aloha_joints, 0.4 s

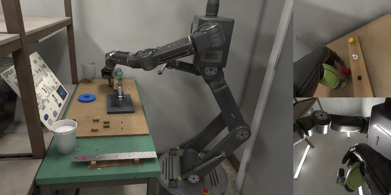R joints -24 13 -10 130 -45 57 -35, 291 -53 306, 64 30 70, -51 85 10, 5, tips 18 33 106, 18 62 108, 7 44 74, -10 40 66, -21 39 59. L joints 64 -2 -71 43 72 -49 -23, 597 -86 41, -1 1 -100, -51 86 1, 19, tips 15 -23 125, 15 -71 125, 7 -43 74, -10 -40 66, -21 -39 59. Torso joints 454. Base. Camera 242 1243 534, 7 -91 -40, -99 -10 4
[1.123, -0.032, -1.234, 0.743, 1.254, -0.863, -0.399, 0.20, 0.015, -0.023, 0.125, 0.015, -0.071, 0.125, 0.007, -0.043, 0.074, -0.010, -0.040, 0.066, -0.021, -0.039, 0.059, -0.425, 0.223, -0.177, 2.268, -0.788, 0.997, -0.617, 0.05, 0.018, 0.033, 0.106, 0.018, 0.062, 0.108, 0.007, 0.044, 0.074, -0.010, 0.040, 0.066, -0.021, 0.039, 0.059, 0.454, 0.000, 0.000, 0.000]

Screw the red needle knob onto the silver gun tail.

[1.125, -0.039, -1.265, 0.715, 1.288, -0.835, -0.418, 0.20, 0.015, -0.023, 0.124, 0.015, -0.071, 0.125, 0.006, -0.043, 0.074, -0.010, -0.040, 0.066, -0.021, -0.039, 0.059, -0.425, 0.223, -0.177, 2.268, -0.788, 0.997, -0.617, 0.05, 0.018, 0.033, 0.106, 0.018, 0.062, 0.108, 0.007, 0.044, 0.074, -0.010, 0.040, 0.066, -0.021, 0.039, 0.060, 0.453, 0.000, 0.000, 0.000]
